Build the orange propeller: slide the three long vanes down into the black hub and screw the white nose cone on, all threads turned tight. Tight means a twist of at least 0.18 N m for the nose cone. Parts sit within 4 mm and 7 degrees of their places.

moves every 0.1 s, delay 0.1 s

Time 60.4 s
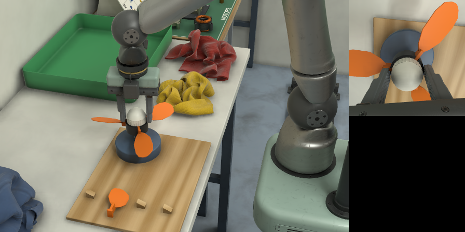C536 R476677490500600500600500502051e559584502

R500500500500446500500
R500500500500450500500
R500500500500469500500
R500500500500489500500
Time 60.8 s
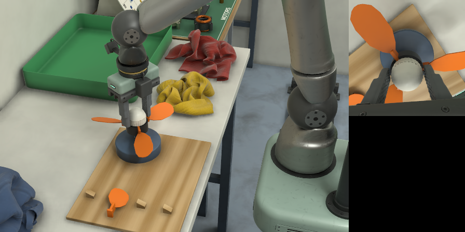C536 R476677490500600500567500574051e559584503

hold
R500500500500501500460
R500500500500501500460
R500500500500500500490
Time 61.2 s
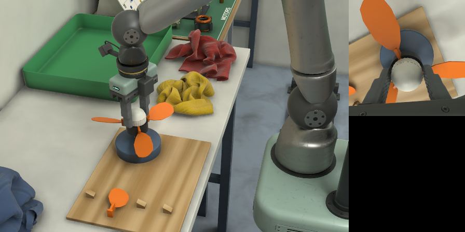C536 R476677490500600500560500580043e559584503

R500500500500500500490
R500500500500504500490
R500500500500523500500
R500500500500543500500
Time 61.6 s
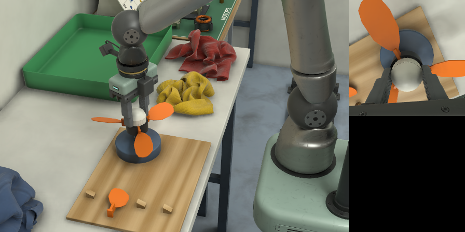C536 R476677490500600500566500575043e559584503

R500500500500551500500
R500500500500553500500
R500500500500554500500
R500500500500554500500
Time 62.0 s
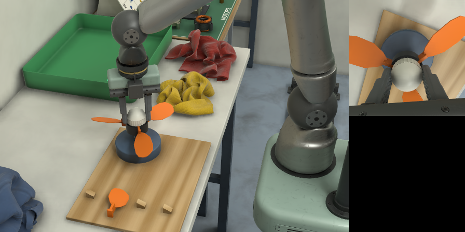C536 R476677490500600500600500497043e559584502

R500500500500553500500
R500500500500553500500
R500500500500554500500
R500500500500554500500
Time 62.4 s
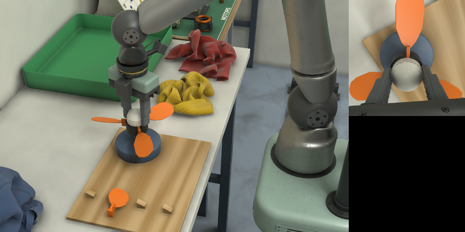C536 R476677490500600500566500424043e559584502

R500500500500553500500
R500500500500553500500
R500500500500554500500
R500500500501553500500
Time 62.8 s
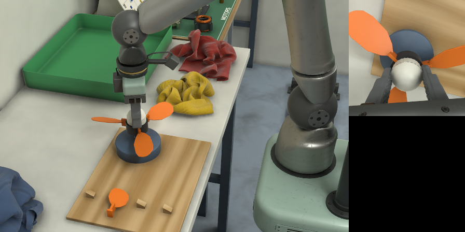C536 R476677490500600500500500400043e559584501

R500500500500553500500e500500495
R500500500500554500500
R500500500501554500500
R500500500500553500500
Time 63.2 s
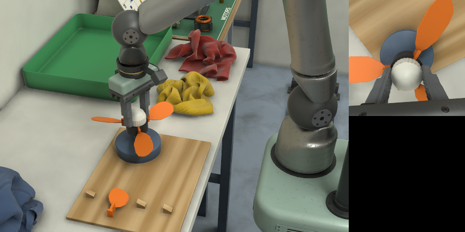C536 R476677490500600500426500432043e559584500

R500500500500553500500
R500500500500554500500
R500500500500553500500
R500500500500552500500
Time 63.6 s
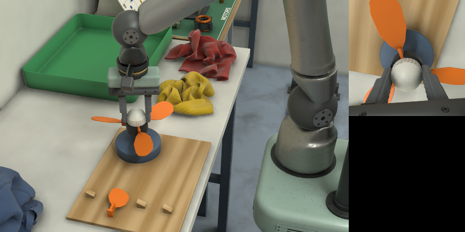C536 R476677490500600500401500517043e559584499

R500500500500545500500
R500500500500535500500
R500500500500525500500
R500500500500517500500
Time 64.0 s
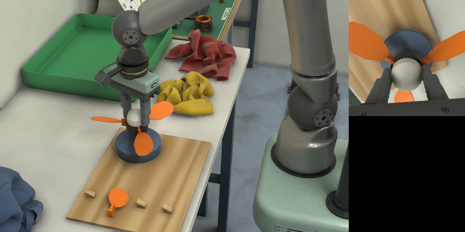C536 R476677490500600500422500563044e559584499

R500500500500510500500
hold
hold
R500500500500502500528
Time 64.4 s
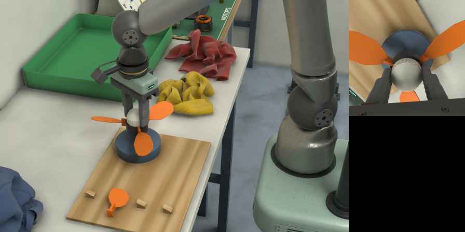C536 R476677490500600500429500571043e559584498

hold
hold
hold
R500499500
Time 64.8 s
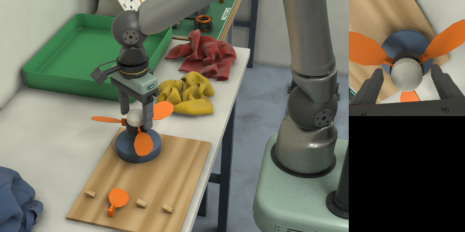C536 R476677490500600500430500572071e559584498

R500496500
R500491500
R501482500500500502500
R502474500499500505500
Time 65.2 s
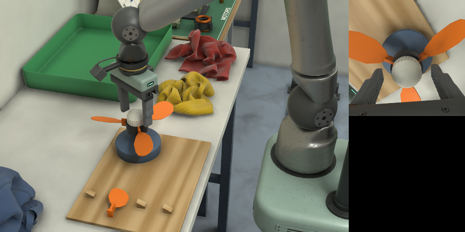C536 R476674490499600500431500572071e560584499

R504469500499500511500
R505467501498500518500
R507471501497499522500
R506479501497500523500
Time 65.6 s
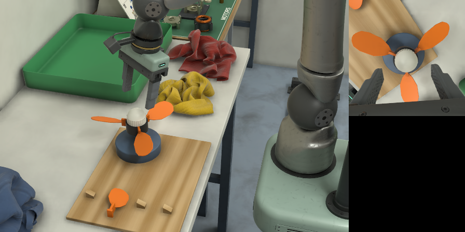C536 R478661491478598497432487572071e574581503

R505488500498500517500
R503495500499500510500
R500499500500500505500
hold
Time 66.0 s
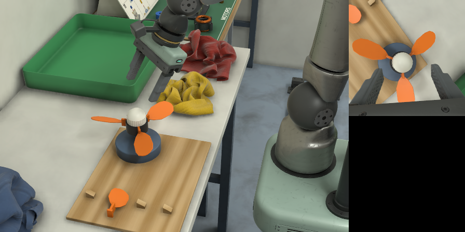C536 R480656491457590495436474572071e591582509

hold
hold
hold
hold
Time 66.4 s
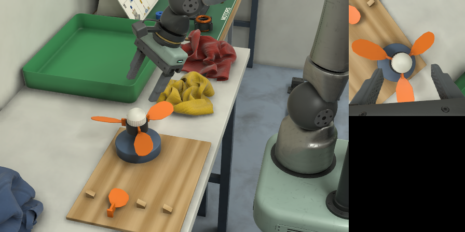C536 R480656491457590495436473572071e592582509

hold
hold
hold
hold
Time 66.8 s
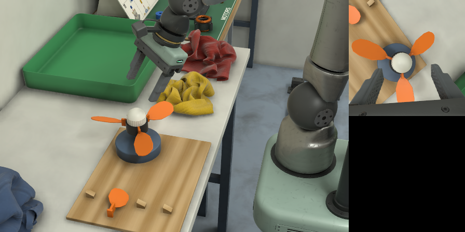C536 R480656491457590495436473572071e592582509

done
